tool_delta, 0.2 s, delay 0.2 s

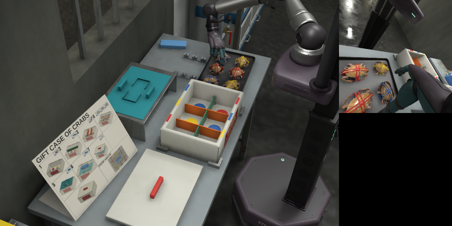R 240 1295 1783, -8 100 -5, 39 -1 -92, 96, tips 15 -9 124, 23 102 126, 6 103 125, -10 40 66, -21 39 60. Base. Camera 1429, 0 69 73, 100 0 0

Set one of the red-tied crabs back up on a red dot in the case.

R544448540499499479500t500499500i500501500m500500500r500500500l500500500
